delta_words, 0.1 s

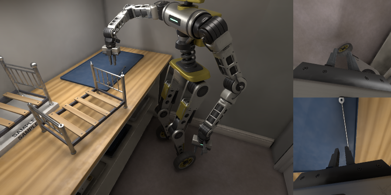R -234 527 1064, -1 100 0, 97 1 -23, 18. L 334 918 616, 0 100 0, -92 0 39, 30. Base. Camera 1430, 0 62 79, 100 0 0

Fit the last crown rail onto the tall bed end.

R right 21 down 20 near 4 cw 3 L right 0 B500500500
